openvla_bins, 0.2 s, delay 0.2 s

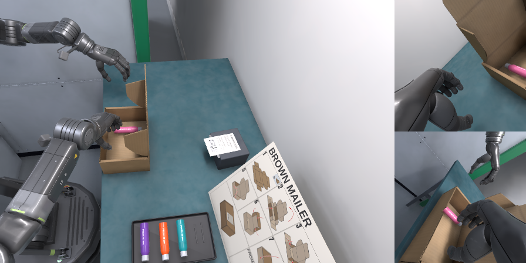R -286 19 831, 17 51 84, -13 -84 53, 52, tips 15 13 125, 21 80 126, 4 81 126, -12 80 122, -27 82 110. L -312 -207 990, 16 63 76, -98 2 19, 52, tips 15 -13 124, 21 -80 125, 3 -81 125, -12 -81 122, -27 -83 109. Base. Camera 1671, 9 -61 -79

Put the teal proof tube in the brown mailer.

141 156 112 122 145 147 140 128 128 128 128 128 128 128 128 128 128 128 128 128 128 128 128 128 128 128 128 128 139 128 128 128 128 128 128 128 128 128 128 128 128 128 128 128 128 128 128
